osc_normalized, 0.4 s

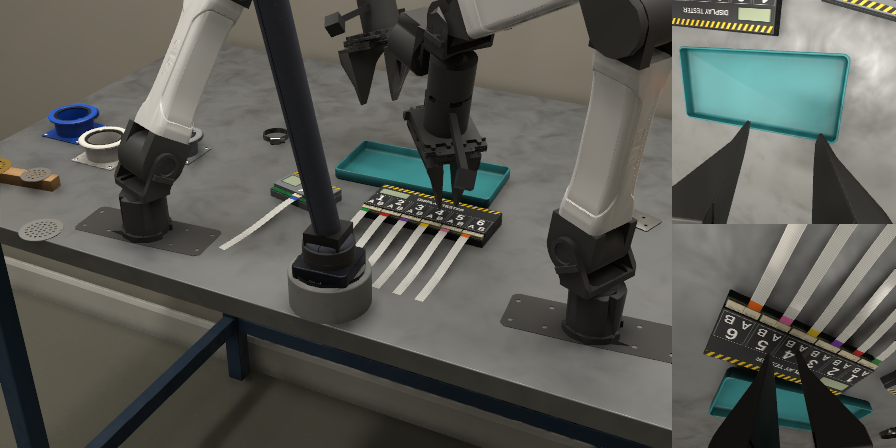R 193 -84 57, 22 14 -97, -58 81 -1, 20. L 355 77 117, -19 -29 -94, 19 92 -33, 55. Camera -841 -388 647, 79 35 -50, 40 -92 -2

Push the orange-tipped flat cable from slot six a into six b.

[-0.064, -0.068, 0.002, 0.012, 0.003, -0.425, 0.46, -0.243, -0.427, -0.011, -0.352, 0.113, -0.194, 0.60]
